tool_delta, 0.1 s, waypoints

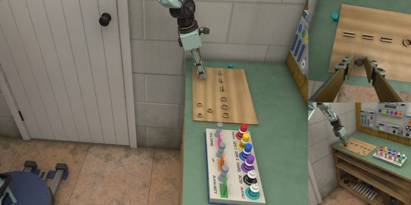R 236 776 1174, 34 94 -4, -10 0 -99, 35. Camera 821, 0 64 77, 100 0 0

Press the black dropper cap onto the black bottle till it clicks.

R500500499500500500465
